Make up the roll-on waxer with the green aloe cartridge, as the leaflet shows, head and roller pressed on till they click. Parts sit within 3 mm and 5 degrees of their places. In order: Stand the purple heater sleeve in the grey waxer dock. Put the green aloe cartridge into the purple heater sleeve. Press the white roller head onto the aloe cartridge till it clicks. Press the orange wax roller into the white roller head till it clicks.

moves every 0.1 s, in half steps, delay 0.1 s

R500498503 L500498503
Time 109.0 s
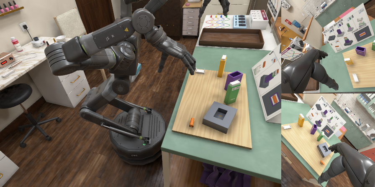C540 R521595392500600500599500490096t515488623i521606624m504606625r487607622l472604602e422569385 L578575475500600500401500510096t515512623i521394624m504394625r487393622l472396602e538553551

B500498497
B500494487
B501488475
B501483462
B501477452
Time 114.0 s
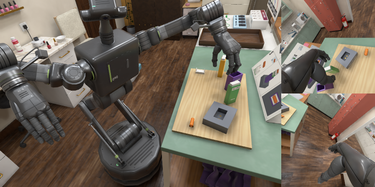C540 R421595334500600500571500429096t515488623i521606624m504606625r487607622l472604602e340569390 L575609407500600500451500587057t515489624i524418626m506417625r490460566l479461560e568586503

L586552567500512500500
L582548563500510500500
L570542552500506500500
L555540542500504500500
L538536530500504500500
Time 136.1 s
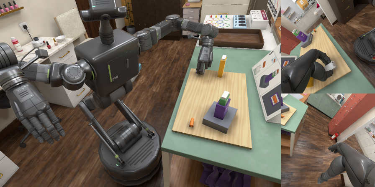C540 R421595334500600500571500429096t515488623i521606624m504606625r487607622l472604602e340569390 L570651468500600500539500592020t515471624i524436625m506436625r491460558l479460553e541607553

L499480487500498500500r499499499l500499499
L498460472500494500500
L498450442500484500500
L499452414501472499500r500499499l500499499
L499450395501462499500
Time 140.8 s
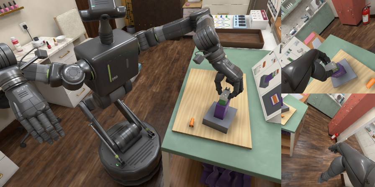C540 R420595334500600500571500429096t515488623i521606624m504606625r487607622l472604602e340569390 L566618377500600497421502561020t514470624i522436625m505436624r490457556l478458551e564579471

L503538503
L503536503
L503526503
L503516503
L504508502
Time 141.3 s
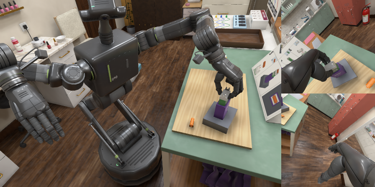C540 R420595334500600500571500429096t515488623i521606624m504606625r487607622l472604602e340569390 L566618377500600497421502561020t514470624i522436625m505436624r490457556l478458551e564579471

L504502502
L503500503
hold
hold
Lt503471488i499515495m500514494
L501500501t501490498i500505499m500505499
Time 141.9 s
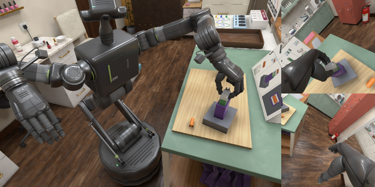C540 R421595334500600500571500429096t515488623i521606624m504606625r487607622l472604602e340569390 L567618377499600499421500561020t515470624i522436625m505436624r490457556l478458551e564579470

L501498501t500501500i500499500m500499500
Lt500501500i499498500
Lt500501500i499498500m500498500
L501492501t500501500i500498500m500498500
L500472503t500506499i500495500m500494500r500501501l500501501
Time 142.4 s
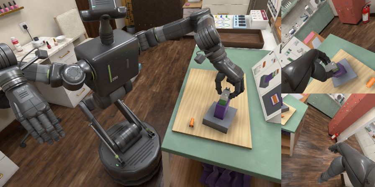C540 R421595334500600500571500429096t515488623i521606624m504606625r487607622l472604602e340569390 L567618377499600499421500561025t515474625i522433625m505434625r490457556l478458551e564579470

L500452503t500509499i501492500m500491500r500503503
L500464503t500507500i501494500m501493500r500502506l501502505
Lt500503500m501497500l501501503
L501498501r500500503l501501506
Lr500500502l500501504
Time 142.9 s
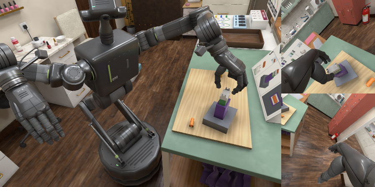C540 R421595334500600500571500429096t515488623i521606624m504606625r487607622l472604602e340569390 L567611377499600499421500561041t515481624i523426625m506426625r490460562l479460555e563576470

L499496501t500497500i501502500m500502500r500500504l500501504
L487480501500498500500t500495500i501504500m500504500e492484494
L468468497500494500500i500504500e484472485
L434478490500488500500i500504500m500504500e477470472
L406504486501484499500t500497500i500504500m500504500
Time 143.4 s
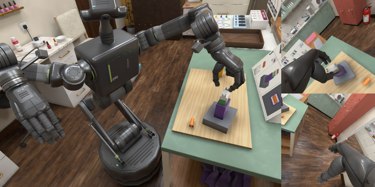C540 R421595334500600500571500429096t515488623i521606624m504606625r487607622l472604602e340569390 L562607376499600499419500558033t515477624i524430625m506429625r490460566l478461559e561573468

L393532484501482499500
L399556485500480500500t500500501i500499500m500499500
L430580492500480500500t501492498i499504499m500504499r500500499e478514444
L458596495500480500500t500499500i500501500m500501500r500500501e486526453
L480594499500484500500t501492498i499504499m500503499r499500500e494532464
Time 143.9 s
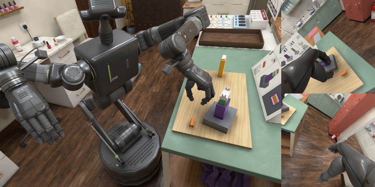C540 R421595334500600500571500429096t515488623i521606624m504606625r487607622l472604602e340569390 L538621372500600500410501543024t515472624i523434625m506433624r490460565l478461559e555571454

L493584501501488501500t501483495i499508498m500507497r500500498l501499498
L499564501t500498500i500501500m500501500r500501500l501500500
L500550503500498500500t500493499i500503500m500504500r500500498l500500498
L501528501t499512504i501494502m500495503r500500502l500500501
Ll500500501
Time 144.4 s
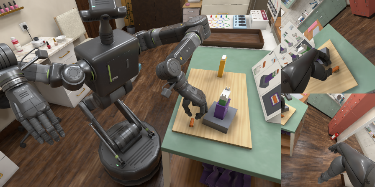C540 R421595334500600500571500429096t515488623i521606624m504606625r487607622l472604602e340569390 L536640372500600500407500536011t516463622i523438624m506438624r490460564l479461558e555580448

hold
Lt500504500
L500500503
L500508503
L500518503
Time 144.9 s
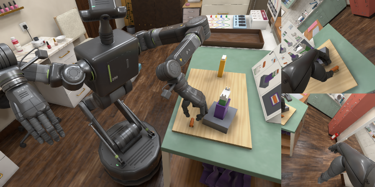C540 R421595334500600500571500429096t515488623i521606624m504606625r487607622l472604602e340569390 L536640372500600500407500536025t515473624i524433626m506433626r490460566l479461559e555581448

L500526503
L500530503
L501526501
L501520501
hold
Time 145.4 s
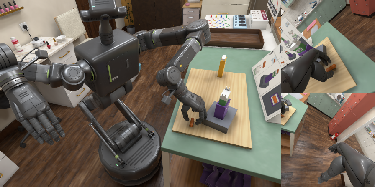C540 R421595334500600500571500429096t515488623i521606624m504606625r487607622l472604602e340569390 L536647372500600500407500536025t515473624i524433626m506433626r490460566l479461559e556584447

L500502503
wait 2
Lt500497500i500503500m500503500
Lt500495500i500506500m500506500
hold
Lt500496501i500506500m500506500
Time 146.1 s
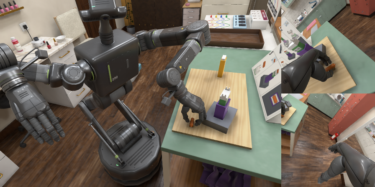C540 R421595334500600500571500429096t515488623i521606624m504606625r487607622l472604602e340569390 L536648372500600500407500537020t515471624i524436626m506436626r490460566l479461559e556585447

Lt500497501i500506500m500506500
Lt500496500i500506500m500506500
L501498501t500497499i500502499m500502499
Lt501491497i499504498m500503497r500500499l500500499
Lt501484495i498506497m500506496r500500497l500500497
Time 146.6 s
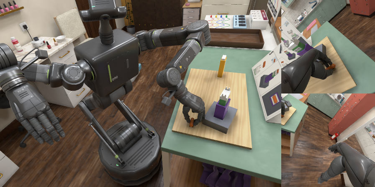C540 R421595334500600500571500429096t515488623i521606624m504606625r487607622l472604602e340569390 L536648372500600500407500536011t515468625i524442626m506442626r490460566l479461559e556585447

Lt502481493i498508497m499508496l501500497
L500494503r500500497e496490498
L501472501i499509497r500500497l501499498
L501446501499502501500t502483494l501500498
L503418503496506504500r500500497l500500498
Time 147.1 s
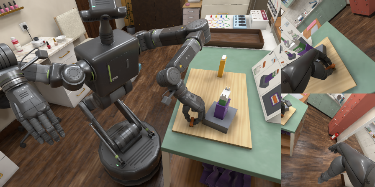C540 R421595334500600500571500429096t515488623i521606624m504606625r487607622l472604602e340569390 L536646372500600500407500537009t515466624i524442625m506442625r490460562l479461556e555583447

L507400505493510504500i498509497r500500497l500500498e504456537
L517386506491514502500e505452544
L527384508491516505500r500499497l500499498e508458550
L545388510490518507500
L566406513490518507500
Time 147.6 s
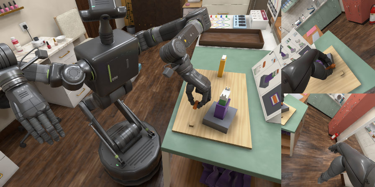C540 R421595334500600500571500429096t515488623i521606624m504606625r487607622l472604602e340569390 L539620372497600494411500546009t515466624i524443625m506442625r490460559l479460553e557573457

L583442516490514507500m500508497r499499499l500499499
L591472516491512505500
L584494515494510503500
L570502511496508501500r500499499l500499499
L552510509496504501500
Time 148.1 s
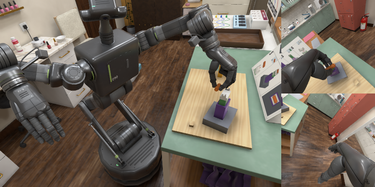C540 R421595334500600500571500429096t515488623i521606624m504606625r487607622l472604602e340569390 L559606376491599487418499557009t515466624i524443625m506442625r490459557l478459552e563575472

L534514507
L515510505
L506502503500500500500
hold
hold
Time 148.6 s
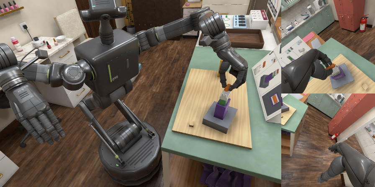C540 R421595334500600500571500429096t515488623i521606624m504606625r487607622l472604602e340569390 L567609377490598486419500559009t515466624i524443625m506442625r490458556l478458551e565579475

hold
L499502501e498494504
L497506503
L498508504
L501508504
L503506506
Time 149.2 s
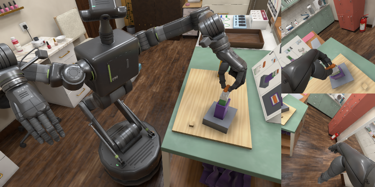C540 R421595334500600500571500429096t515488623i521606624m504606625r487607622l472604602e340569390 L567610377490598486419500559009t515466624i524443625m506442625r490458556l478458551e565578476

L503504506501500499500
L501504504507500493500
L499504499515500489500
L497504497518500487500
L496506496518500487500
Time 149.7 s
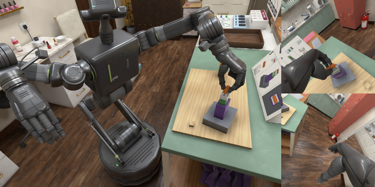C540 R421595334500600500571500429096t515488623i521606624m504606625r487607622l472604602e340569390 L567612378494599491419500559009t515466624i524443625m506442625r490458556l478458551e565578474

L497506497512502492500
L500506500504504496500
L500504503
hold
hold
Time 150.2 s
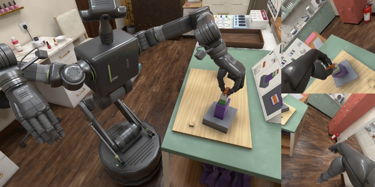C540 R421595334500600500571500429096t515488623i521606624m504606625r487607622l472604602e340569390 L567614377501600500420500560009t515466624i524443625m506442625r490458556l478458551e563576469

hold
L501498501
Lt501487496i498507497m500506497r500499500
Lt500496499i499502499m500502499
L500496503t500501500i500499500m500499500r500501500
L500492503t500501500i501499500r500501500
L500490503t500501500i500498500m500498500
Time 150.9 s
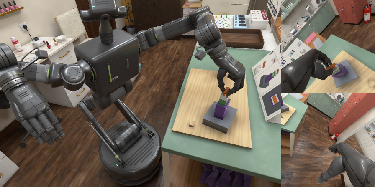C540 R421595334500600500571500429096t515488623i521606624m504606625r487607622l472604602e340569390 L567614377500600500420500560011t515467625i524442625m506442625r490457556l478458551e563576469

L500488503t500502500i500497500m500497500
L501488504499502501500t500503500i500497500m500497500
L501490504t500502500i500496500m500497500r500500501l500501501
L503494503500500500500i500498500r500502503
L501498501t500499500r500501506l501502505
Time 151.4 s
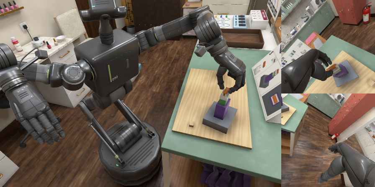C540 R421595334500600500571500429096t515488623i521606624m504606625r487607622l472604602e340569390 L567611377500600500420500561018t515470625i524437625m506437625r490458557l478458551e563576470

Lr500501504l501501503
Lr500500503l501502506
Lr500500502l500501504
Lt500494500i500505500m500505500r500500505l500501504
L500502503
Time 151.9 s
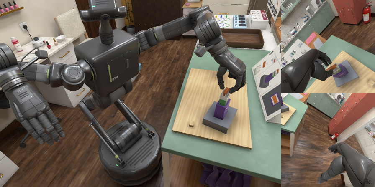C540 R421595334500600500571500429096t515488623i521606624m504606625r487607622l472604602e340569390 L567611377500600500420500560018t515470625i524437625m506437625r490460562l479461557e563576469

L500504503t500494500i500505500m500505500
L501504504t500495500i500506500m500506500
L501508504t500495500i500505500m500505500
L500514503t500495500i500506500m500506500
L500520503t500496499i499502499m500502499
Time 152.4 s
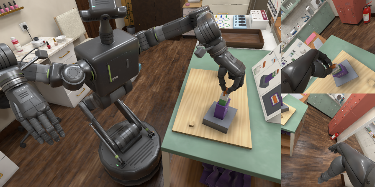C540 R421595334500600500571500429096t515488623i521606624m504606625r487607622l472604602e340569390 L567612377500600500420500560003t515462625i524444626m506445626r490460566l478461559e563576470

L498528504t501492496i499503498m500504497r500500498l501500499
L500534503r500500497l501499498
L501534501t501492497
L501534501i499504499r500500497l500499498
hold
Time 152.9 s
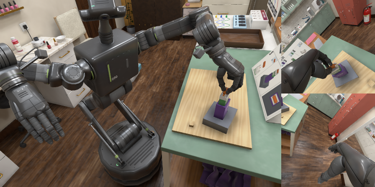C540 R420595334500600500571500429096t515488623i521606624m504606625r487607622l472604602e340569390 L566613377501600498420502560003t515461624i524444625m507444625r490460564l479460557e563577470

L501526501e500502497
L503514500e499498499
L503506500e499498499
L503500500e497496497
L501498501
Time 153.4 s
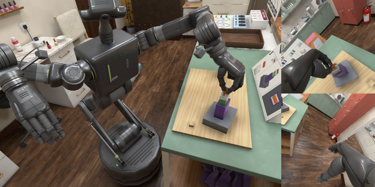C540 R421596334500600500571500429096t515488623i521606624m504606625r487607622l472604602e340569390 L567612377500600499420501560002t515461624i524445626m507444625r490460562l479460556e563576470

Lm499504499r500499499l500500499
hold
hold
Lm500504498
L500486503t501497499i500502499m500502499
L500460503t500501500i500499500m500500499
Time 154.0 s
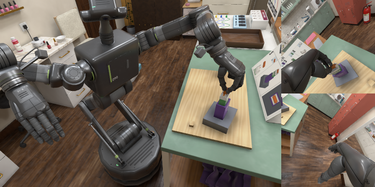C540 R421595334500600500571500429096t515488623i521606624m504606625r487607622l472604602e340569390 L567612377500600500420500560000t515460624i524445625m506444626r490459561l478460555e563576470

L495430513t500504501i500496501m500497501r500500501l500500501
L485410528t500511501i500491501m500491501r500500502l500500502
L474406543t500515501i500487500m500487501r500501503l501501503e485456522
L468416554i500488500m500488500r500501503e486456532
L468432554t500508500r500500502l500500502
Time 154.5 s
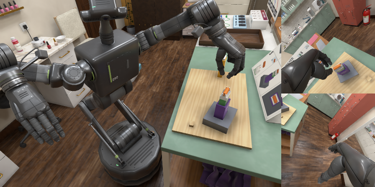C540 R421595334500600500571500429096t515488623i521606624m504606625r487607622l472604602e340569390 L563594382500600500420500560015t515467624i524438626m506438626r490459563l478460557e560568472

L473448547501500501500i500497500r500500502l500500501
L480464532l500500501
L492482515
hold
L501500501
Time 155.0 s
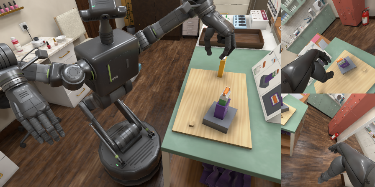C540 R421595334500600500571500429096t515488623i521606624m504606625r487607622l472604602e340569390 L557582392500600500420500560030t515475624i524431625m506430626r490460566l479461559e558562478

hold
hold
hold
hold
hold
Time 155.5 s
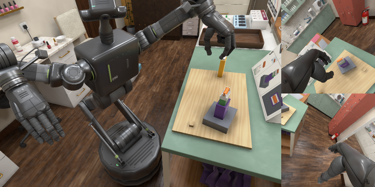C540 R421595334500600500571500429096t515488623i521606624m504606625r487607622l472604602e340569390 L557582392500600500420500560030t515475624i524431625m506430626r490460566l479461559e558562478

hold
hold
hold
hold
hold
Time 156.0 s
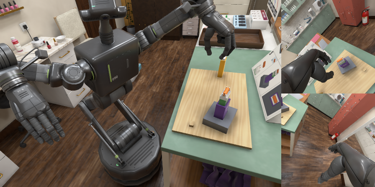C540 R421595334500600500571500429096t515488623i521606624m504606625r487607622l472604602e340569390 L557582392500600500420500560030t515475624i524431625m506430626r490460566l479461559e558562478

done
